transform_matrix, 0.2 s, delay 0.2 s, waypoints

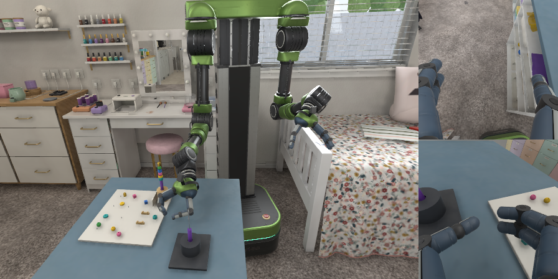R 654 -418 778, 70 -58 -41, -56 -81 19, 22, tips 0 -20 129, 12 20 130, -12 19 131. L 509 141 919, 75 -13 -64, -18 -98 0, 126, tips 0 75 145, 12 -74 147, -12 -74 147. Camera 1308 -350 1333, -91 11 -40, 13 99 -3
right matrix: 0.440 -0.556 0.705 0.654 -0.098 -0.810 -0.578 -0.418 0.893 0.185 -0.411 0.778; gripper: 0.022; thumb: 0.000 -0.020 0.129; index: 0.012 0.020 0.130; middle: -0.012 0.019 0.131
left matrix: 0.632 -0.176 0.755 0.509 -0.113 -0.984 -0.135 0.141 0.767 0.000 -0.642 0.919; gripper: 0.126; thumb: 0.000 0.075 0.145; index: 0.012 -0.074 0.147; middle: -0.012 -0.074 0.147

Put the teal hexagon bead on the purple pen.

right matrix: 0.595 -0.684 0.421 0.608 -0.261 -0.660 -0.705 -0.475 0.760 0.310 -0.571 0.766; gripper: 0.023; middle: -0.012 0.019 0.130
left matrix: 0.629 -0.176 0.757 0.509 -0.114 -0.984 -0.134 0.141 0.769 -0.002 -0.640 0.919
